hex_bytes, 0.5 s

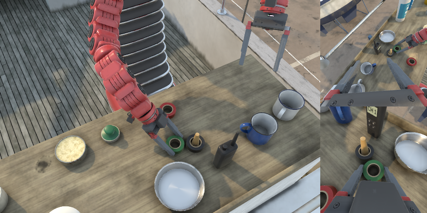R 53 822 433, 59 76 -27, -42 0 -91, 61. L 276 548 538, -17 73 -66, -92 11 37, 80. Camera 839, 0 81 58, 100 0 0

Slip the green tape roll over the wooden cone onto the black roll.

97881265579781488D5D6800800800800800800000
